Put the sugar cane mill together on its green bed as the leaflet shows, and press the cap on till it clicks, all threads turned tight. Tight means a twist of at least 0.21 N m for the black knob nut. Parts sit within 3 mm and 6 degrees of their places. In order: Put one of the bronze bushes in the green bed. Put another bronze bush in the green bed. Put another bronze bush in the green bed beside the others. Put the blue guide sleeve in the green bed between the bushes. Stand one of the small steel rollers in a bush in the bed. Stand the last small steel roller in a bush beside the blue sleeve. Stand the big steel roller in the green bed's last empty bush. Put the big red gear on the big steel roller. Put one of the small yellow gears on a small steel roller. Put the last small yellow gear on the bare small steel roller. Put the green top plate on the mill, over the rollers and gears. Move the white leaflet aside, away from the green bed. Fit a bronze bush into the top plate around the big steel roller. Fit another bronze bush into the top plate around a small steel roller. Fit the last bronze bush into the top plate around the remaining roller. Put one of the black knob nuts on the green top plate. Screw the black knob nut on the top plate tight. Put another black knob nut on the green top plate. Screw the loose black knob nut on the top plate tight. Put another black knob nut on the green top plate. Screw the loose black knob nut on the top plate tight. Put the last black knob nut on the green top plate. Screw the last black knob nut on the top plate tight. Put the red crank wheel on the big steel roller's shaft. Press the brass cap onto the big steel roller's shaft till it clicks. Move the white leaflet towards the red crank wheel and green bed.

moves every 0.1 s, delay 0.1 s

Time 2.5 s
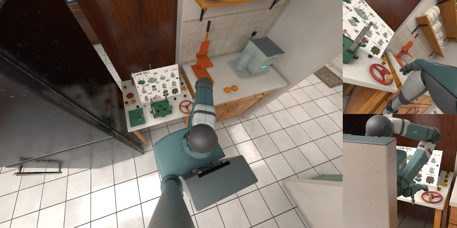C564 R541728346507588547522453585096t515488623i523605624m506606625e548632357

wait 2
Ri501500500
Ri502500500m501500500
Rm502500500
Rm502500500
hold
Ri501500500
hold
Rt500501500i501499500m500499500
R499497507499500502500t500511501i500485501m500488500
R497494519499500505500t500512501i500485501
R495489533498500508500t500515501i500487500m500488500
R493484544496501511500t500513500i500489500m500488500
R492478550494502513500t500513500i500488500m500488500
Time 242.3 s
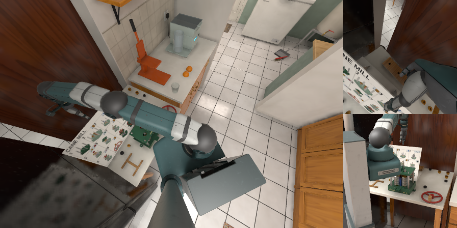C564 R366661324542588479420547536052t515500624i515591625m506544574e453589301

R504518554502517510500t500512500i500488500
R508522552502517510500t500502500i500498500
R512524551502517510500t500510499i501491499m500500498
R516528550502517509500t500502500i500497500m501500500
R518529549501517509500t500503500m500500501
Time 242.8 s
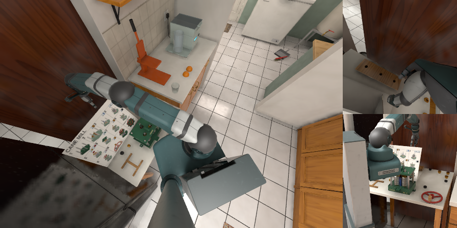C564 R368671351519594472427533560034t515513624i515579625m506544574e458589313

R518529549502517510500t500503500i500497500m500500501
R518529549502517510500t501512498i501488498m500500498
R518529548502516510500t500503500i500498500m500500499
R518530547502516510500t500498500i500505500m500500501
R518533545502516511500i499508501m500500501
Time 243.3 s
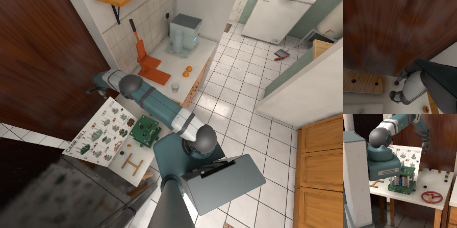C564 R375685375495596472444521580018t516523623i516568624m507544573e463592323

R518535543503515512500
R519538541503515512500
R518540538503515513500
R517541535504514513500
R515538531504512513500
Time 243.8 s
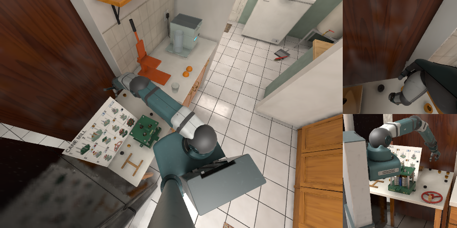C564 R383704397469593480465508593027t515517624i515576625m507544574e467605332

R514533527503510511500
R511527522503508509500
R508519516502506507500
R506512510
R503505505501502502500
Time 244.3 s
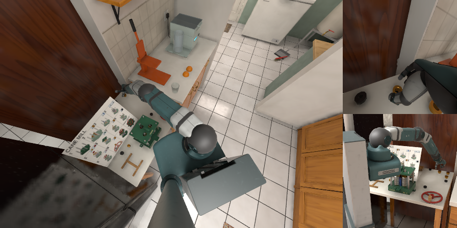C564 R388719410450586491481499598027t515517624i515576625m507544574e472623337

R501502502
hold
hold
hold
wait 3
R500506500
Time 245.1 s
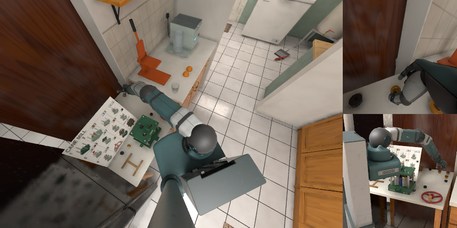C564 R389720411449586492482498598027t515517624i515576625m507544574e472624337

R501513500
R501515500
R500513501
R500509501
R500506500
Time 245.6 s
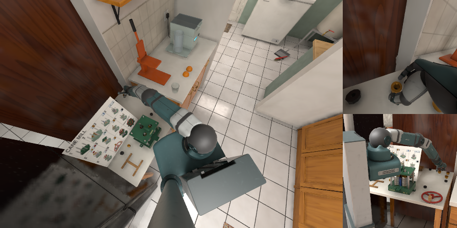C564 R389727411449586492482498598027t515517624i515576625m507544574e473632336

R500503500
hold
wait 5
Rt500505500i500495500
hold
Ri500495500
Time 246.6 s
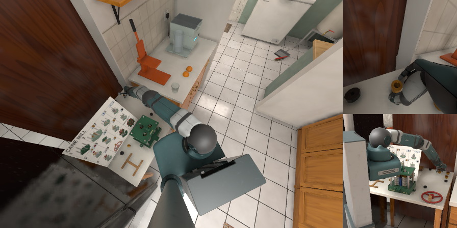C564 R389727411449586492482498598024t515519624i515574625m507543574e473633336

Rt499504500i500495500
Rt500503500i500495500
Rt500503500i500495500
Rt500503500i500495500
Rt500499500i500499500
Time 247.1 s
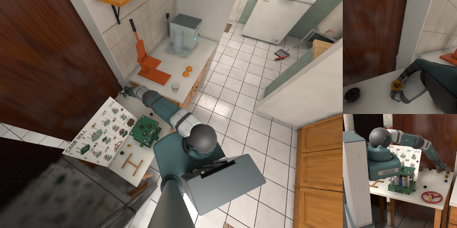C564 R389727411449586492482498598017t515524624i515568625m507543574e473633336

Rt500506499i501493498m500500499
Rt501513497i502487496m500500497
Rt501517496i502484495
Rm500500497
Rt501517496i502485496m500500497
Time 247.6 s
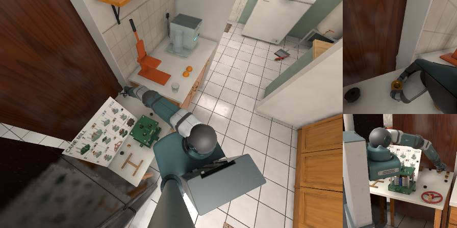C564 R389727411449586492482498598015t515525624i515566625m507544571e473633336

Rm500500497
R501493500m500500497
R502482499i503484495m500500497
R506470493
R515462483m500500497
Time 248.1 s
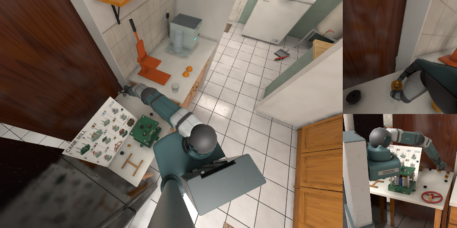C564 R389723411449586493482498598014t515525624i515566625m507544567e473628336

R522459474
R526460470
R526463468499499499500m500501498
R525463468
R525462468
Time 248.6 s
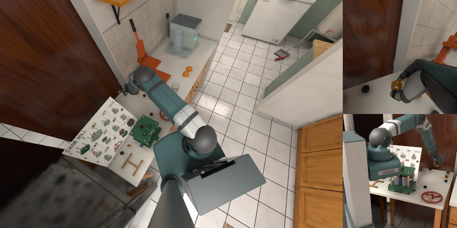C564 R403701396449586493482498598015t515525624i516566625m507545563e474587334

R525462469500499499500
R524462471
R523464472
R520468475
R516473479
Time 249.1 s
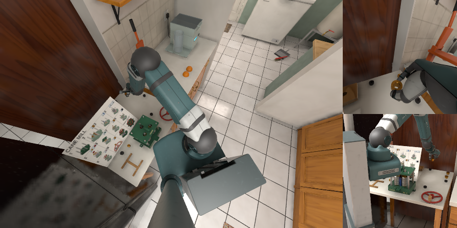C564 R415682382449586492481497598015t515525624i516566625m507545563e482564326

R511481486
R505492493
hold
Rt503517495
hold
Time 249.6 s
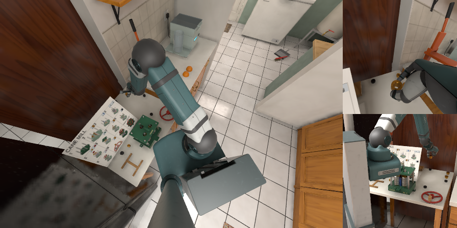C564 R418678378450586492481498598015t515525624i516566625m507545563e485559323

R500499499500500500500 B497500500
B487500500
B472500500
B458500500
B447500500
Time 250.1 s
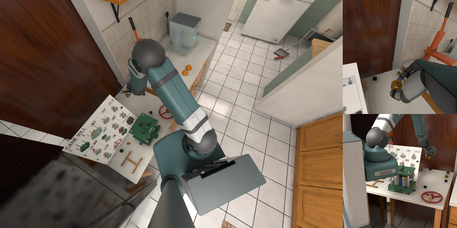C564 R418678377450586491481498598015t516525624i516566625m507545563e484559324

B440500499
B437500499
B439500500
Rt501516496 B444500500
R500500501 B454500500
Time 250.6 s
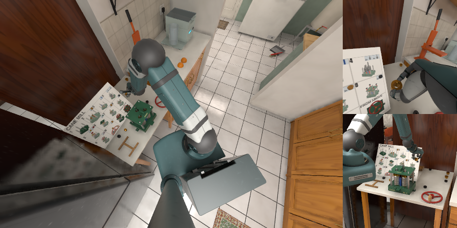C564 R418678378450586492481498598015t516525624i516566625m507545563e484559324

B467500500
B481500500
hold
hold
hold
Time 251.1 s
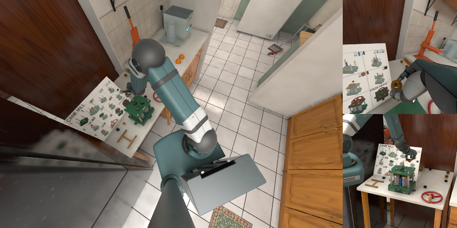C564 R418678378450586492481498598015t516525624i516566625m507545563e484559323

hold
hold
hold
hold
R505493494
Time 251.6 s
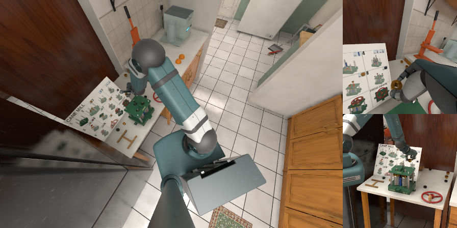C564 R418678378450586492481498598015t516525624i516566625m507545563e484559323

R511486487
R517479480
R521475476
R522475475500500500500
R520479477t500516496
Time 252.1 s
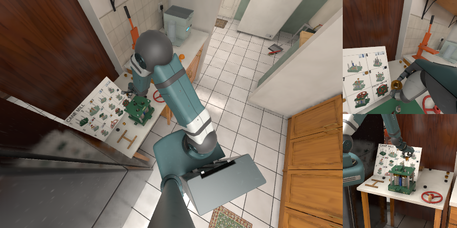C564 R427668368449586492481498598015t516525624i516566625m507545563e492548315

R515490482
R510500488
R504505494
R501505498500500500500
R500503499
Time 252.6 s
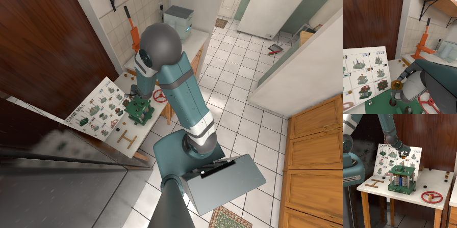C564 R432666363449586492480498598015t515525624i516566625m507545563e495544312

hold
hold
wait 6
R501503501
R501507501
R501512501
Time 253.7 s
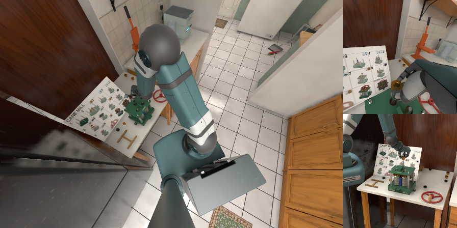C564 R432668363449586492480498598015t515525624i516566625m507545563e494545313

R501515501
R501518500
R500520500
R500521500
R500520500
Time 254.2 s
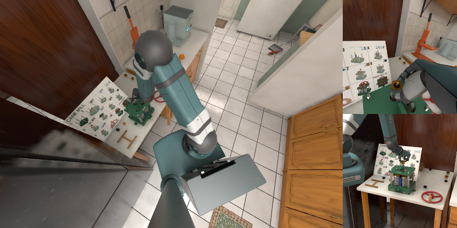C564 R432676363449586492480498598015t515525624i516566625m507545563e490551317

R500517500
R499515500
R499512500
R500508500
R500505500
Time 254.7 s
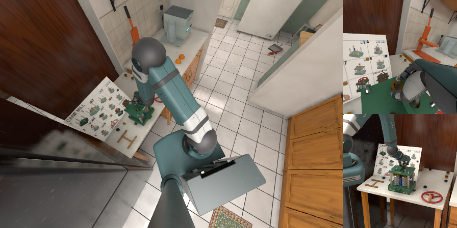C564 R431685363449586492480498598015t515525624i516566625m507545563e485557322

R500503500
R500503500
R500504500
R500505500
R501507500
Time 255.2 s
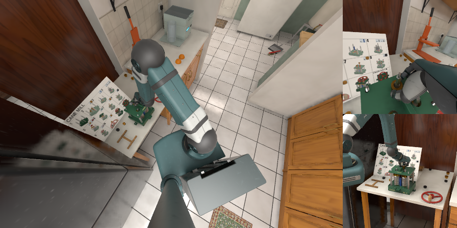C564 R431686363449586492480498598015t515525624i516565625m507545563e484559323

Rt502517496i502485496
hold
hold
hold
hold
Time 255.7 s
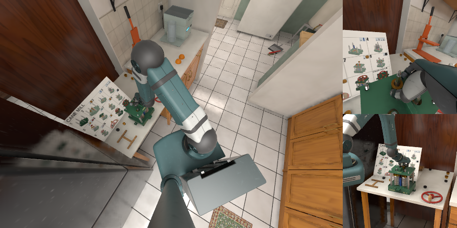C564 R431687363449586492480498598014t517526624i516566625m507545563e483560323

R500500500
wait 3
R500500501t500513496i501486496
Rt500505499i501494499
Rt500499500i500501500
Rt500497500i501503500
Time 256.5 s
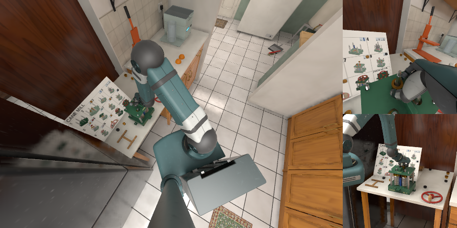C564 R431687363449586491480498598014t517526624i515566626m507545563e483560323

Rt500496500i500505500
Rt499493500i500507500m500499504
Rt499493500m500498507
Rt499493500i500503500m500498507
Rt499495500m499500506
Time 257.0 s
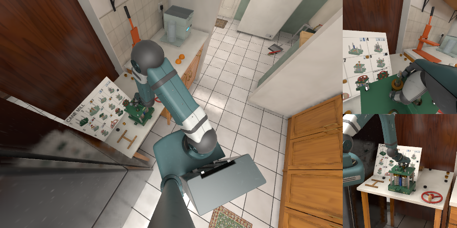C564 R431687363449586492480498598024t516519624i515574626m507543568e484560323

Rt498497501m499501505
hold
R500498500
R500494500t498499500
R500494501t499500500
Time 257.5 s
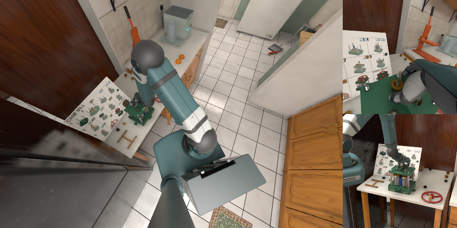C564 R431687363449586492480498598027t515516625i516574626m506544574e484560323

Rt500503500
hold
Rt501503500
hold
hold
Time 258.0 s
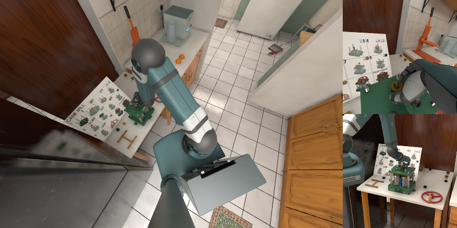C564 R431686363449586492480498598025t515519625i516575626m506544574e484558322

hold
Rt500506500i499494500
hold
Rt500506500i500494500
Rt500501500i500493500
Ri500493500
